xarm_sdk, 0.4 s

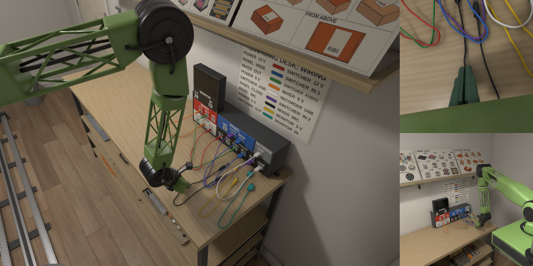R 797 -125 830, 57 6 -82, 11 -99 0, 1. Base. Camera 472 -699 1676, 42 64 -65, 84 -54 1
arm.set_servo_cartesian([796.6, -125.4, 829.9, 179.9, -35.2, 6.6])
arm.set_gripper_position(9)
base.move(0.0, 0.0, 0.0)

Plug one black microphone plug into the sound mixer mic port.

arm.set_servo_cartesian([765.3, -67.6, 828.8, 180.2, -35.2, -9.5])
base.move(0.0, 0.1, 0.0)
